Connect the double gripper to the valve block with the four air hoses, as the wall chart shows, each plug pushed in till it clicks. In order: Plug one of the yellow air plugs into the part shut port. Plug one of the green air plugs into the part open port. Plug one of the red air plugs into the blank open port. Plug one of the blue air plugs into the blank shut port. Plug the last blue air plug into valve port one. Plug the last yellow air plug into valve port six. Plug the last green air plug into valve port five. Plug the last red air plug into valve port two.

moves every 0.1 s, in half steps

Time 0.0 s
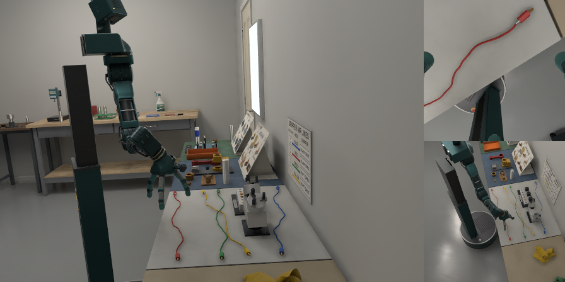C512 R453611566501600498410500456148t500416653i573542653m427542653e415565620

hold
R506504500494494502500t500506500i495497500m505497500
R515514499482484504500t500512500i490494500m510494500
R526522502471472508500i490494500m510494500
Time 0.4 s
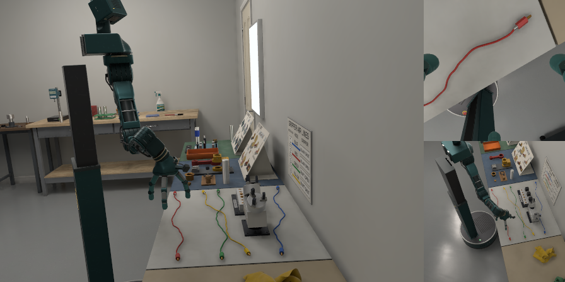C512 R455613565499599490414494450135t500424653i566538653m434538653e416566622

R534526505460460514500t500509500i491495500m509495500
R537528508455450518500t500506500i491495500m509495500
R536526511456444520500t500505500i491495500m509495500
R535520515457440522500t500505500i491495500m509495500
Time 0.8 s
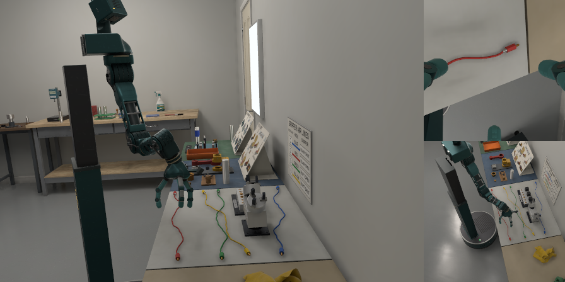C512 R463618566497591458441464428113t500433653i555532653m445532653e420571632

R532514518459436523500t500507500i491495500m509495500
R528510520462436526500t500508500i490494500m510495500
R527506522465436527500t500508500i490494500m510494500
R526504525468436528500t500508500i490494500m510494500
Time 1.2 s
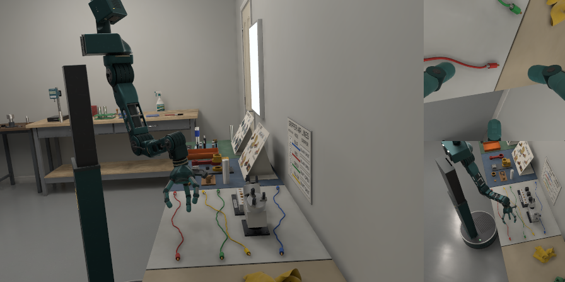C512 R469620570507576435488436424090t500442653i544525653m456526653e421576642

R524500526468434528500t500508500i490494500m510494500
R522496526470434530500t500508500i490494500m510494500
R521494529471436531500t500508500i489494500m511494500
R521490531471436531500t500511500i489494500m511494500
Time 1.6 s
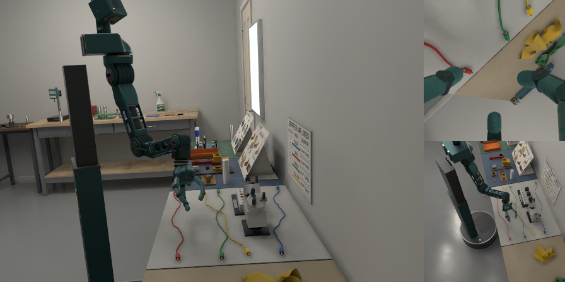C512 R474619575523565427531424443069t500450653i534520653m466520653e419580651

R521488531471434531500t500512500i489494500m511494500
R519486531471436533500t500512500i489493500m511493500
R520484533472436535500t500513500i489493500m511493500
R521482535473436537500t500513499i493496499m507496499
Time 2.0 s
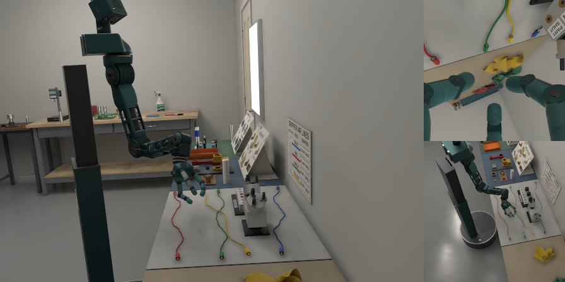C512 R480615583546557432572431490036t500467653i520511653m480512653e414582658

R521480535473436537500t500513499i494497499m506497499
R521480537473438537500t500513500m504498500
R520478538471438538500t500502499i495497498m505497498
R520476540471438538500t500508496i485491493m515491493
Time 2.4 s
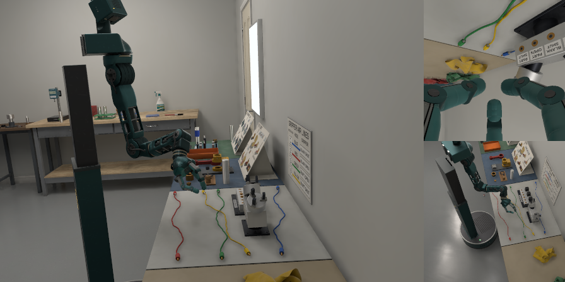C512 R484610591559559445581457540020t500478652i515508652m486508652e411583663

R521476541471440538500t500503500i499500500m501500500
R521474541470440540500t500506499i496498498m505497498
R521474541470440540500t500511496i492495494m509495494
R522474543470440540500t500500501i505503502m495503502
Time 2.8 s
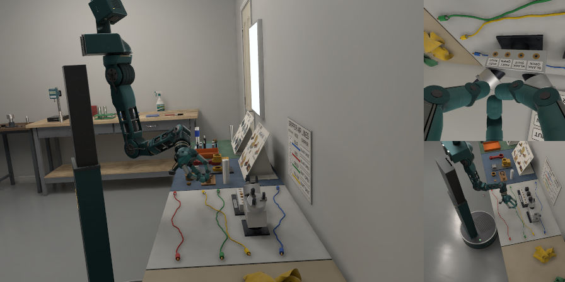C512 R489605601561567458561493579001t500488649i507504647m494504648e408584666

R520472546467442539500t500501500i499499500m501500500
R518472547465442540500t500494504i508504505m491505505
R518474547463442540500
R518474547463444539500
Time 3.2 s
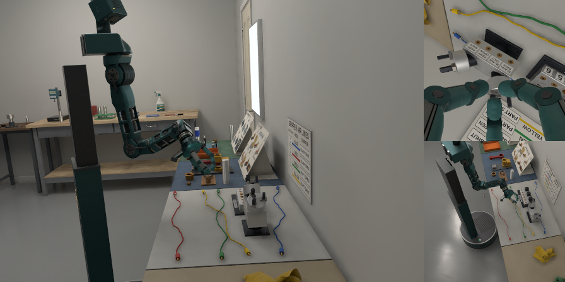C512 R493599611556575465520529594015t500483652i514508652m486508652e406584668

R519474548462446537500
R519474548460444537500
R520474550458444538500
R517476549457448534500
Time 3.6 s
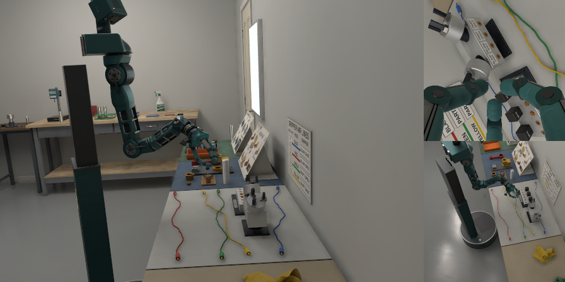C512 R497594620550579464477552582018t500483653i515508653m485509653e405585670

R516478545459454529500
R513482536466464523500
R509486526474474516500
R505492515486484509500
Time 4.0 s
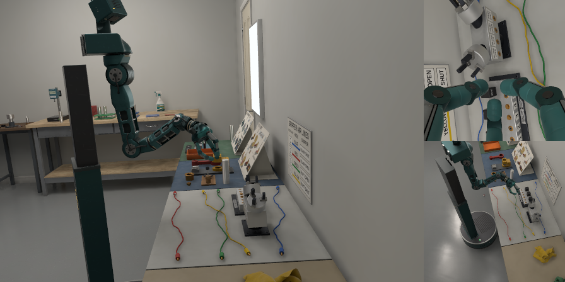C512 R499590629546577456446564554018t500483653i515508653m485509653e404585671

R502498506495492504500
R500500500
hold
hold
B497500496
